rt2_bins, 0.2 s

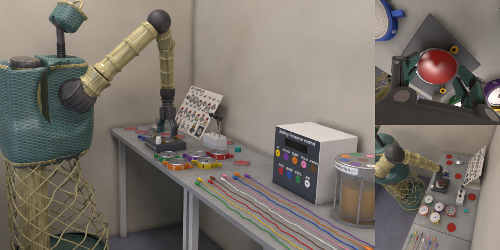R 616 -61 88, 1 1 -100, 36 -93 -1, 86. Base. Camera -618 -2487 780, 48 85 -23, 87 -49 2

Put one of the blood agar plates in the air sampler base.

0 119 127 121 128 128 128 65 128 128 128
